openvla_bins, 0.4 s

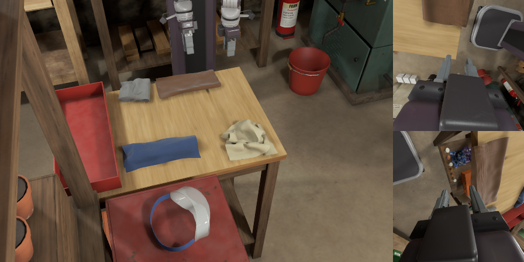R -32 -338 1691, 12 91 40, 22 37 -90, 50. L 130 -324 1622, 2 67 74, -24 -72 65, 35. Base. Camera 1874, -3 -68 -74

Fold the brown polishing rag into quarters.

133 134 130 109 130 124 137 120 147 114 129 128 128 96 128 128 128
